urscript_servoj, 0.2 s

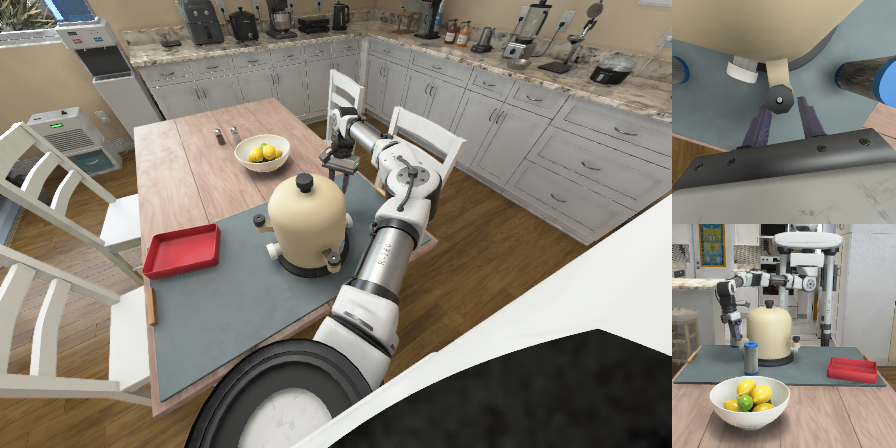R joints 60 97 -99 57 110 -93 48, 777 -316 146, -12 16 -98, 79 61 0, 38. Torso joints 625. Base. Head -27 49. Camera 239 -35 653, 58 -30 -75, -45 -89 0
servoj([1.0519, 1.6931, -1.7362, 1.0021, 1.9197, -1.6318, 0.8453])
rq_move(167)
set_torso([0.625])
set_base([0.000, 0.000, 0.0000])
set_head([-0.4707, 0.8554])

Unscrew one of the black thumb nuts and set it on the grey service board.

servoj([1.0605, 1.6931, -1.7322, 1.0004, 1.9155, -1.6365, 0.8358])
set_head([-0.4692, 0.8551])
